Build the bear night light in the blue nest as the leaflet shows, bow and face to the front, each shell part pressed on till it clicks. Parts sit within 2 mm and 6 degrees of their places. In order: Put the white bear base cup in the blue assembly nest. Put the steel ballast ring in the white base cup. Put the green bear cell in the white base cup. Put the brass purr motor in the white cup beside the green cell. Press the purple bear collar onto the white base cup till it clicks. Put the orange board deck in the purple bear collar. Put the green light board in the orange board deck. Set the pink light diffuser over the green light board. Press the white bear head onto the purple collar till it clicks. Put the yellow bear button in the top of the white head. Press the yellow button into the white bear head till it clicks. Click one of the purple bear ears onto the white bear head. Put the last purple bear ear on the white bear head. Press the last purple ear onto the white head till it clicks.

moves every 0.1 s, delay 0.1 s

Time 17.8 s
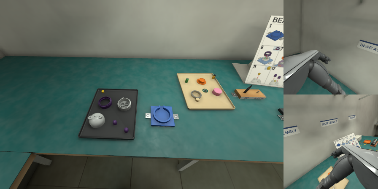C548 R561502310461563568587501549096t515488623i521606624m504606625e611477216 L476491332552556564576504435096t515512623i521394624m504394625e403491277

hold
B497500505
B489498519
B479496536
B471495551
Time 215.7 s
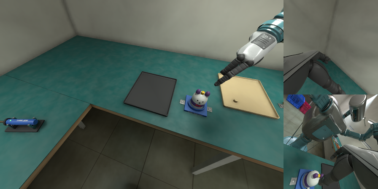C548 R571556318473596504422480441046t515505626i515589625m506544575e620530270 L476491332552556564576504435096t515512623i521394624m504394625e403491277

R530477466t500507499i500495500e521495470
R527480468t500504500i500495500m500500499e518497471
R521485475t500516499i501483498m500500497e512498480
R514490483t500502500i500500501m500500499e507497487
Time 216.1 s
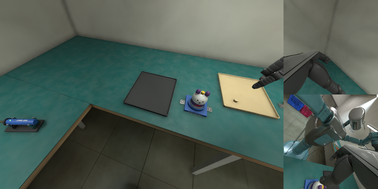C548 R583546304472596504422480441038t515509624i515581625m506544574e629528258 L476491332552556564576504435096t515512623i521394624m504394625e403491277

R507495492t500502500i500504500m500500501
hold
Rm500500501
Rt500499500
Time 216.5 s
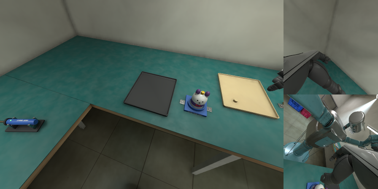C548 R586544301472596504422480441035t515512624i515581625m506544574e631527254 L476492332552556564576504435096t515512623i521394624m504394625e403491277

hold
hold
hold
hold
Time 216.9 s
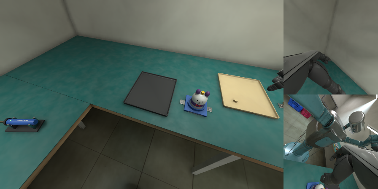C548 R586544301473596504422480441036t515512624i515582625m506544574e631527254 L476492332552556564576504435096t515512623i521394624m504394625e403491277

hold
hold
hold
hold
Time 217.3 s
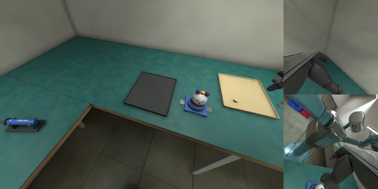C548 R586544301473596504422480441036t515512624i515582625m506544574e631527254 L476492332552556564576504435096t515512623i521394624m504394625e403491277

done
